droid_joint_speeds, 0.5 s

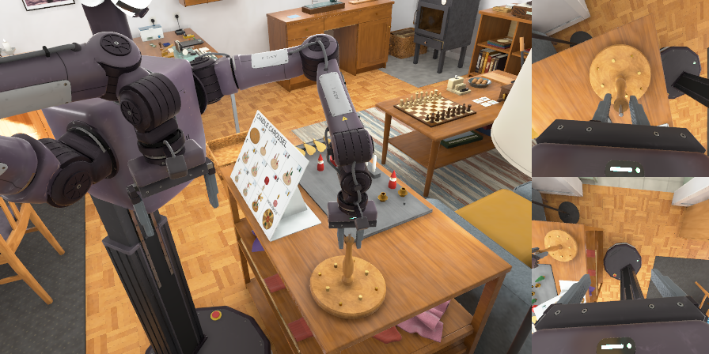R joints 164 47 -116 138 -75 54 -154, 293 -165 1242, 0 0 -100, -50 -87 0, 110. L joints 99 32 -118 93 -67 7 -93, 498 158 953, -1 0 -100, -90 -44 1, 33. Torso joints 814. Base. Camera 690 -515 1651, -43 70 -57, 88 47 -9

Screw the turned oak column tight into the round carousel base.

[-0.01, 0.00, 0.00, 0.01, 0.01, -0.02, 0.01, 0.00, -0.16, 0.06, 0.21, -0.03, -0.13, -0.12, 1.95, 0.70, 0.006, 0.000, 0.000, 0.000]
